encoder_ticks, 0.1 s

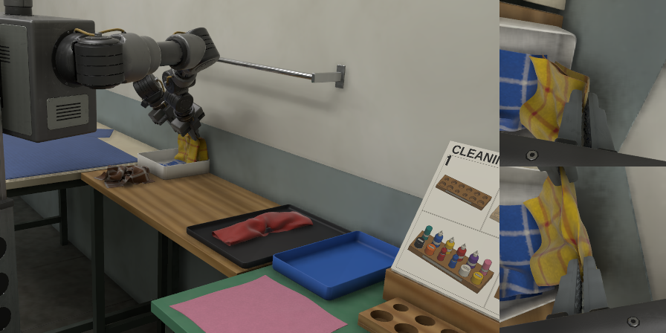R joints 94 -1 -125 68 -35 -20 -99, 733 9 133, 66 19 -73, 75 -23 62, 4. L joints 89 16 -109 65 -37 -11 31, 764 109 135, 57 -25 -78, 75 -23 62, 5. Torso joints 746. Base. Camera -816 -1270 598, 80 54 -27, 57 -82 5
3119,2032,630,2821,1651,1820,922,4,3058,2226,802,2791,1624,1924,2405,5,746,0,0,2048

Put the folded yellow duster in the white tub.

3110,2032,634,2836,1646,1815,934,0,3050,2239,801,2817,1619,1910,2411,2,746,0,0,2048
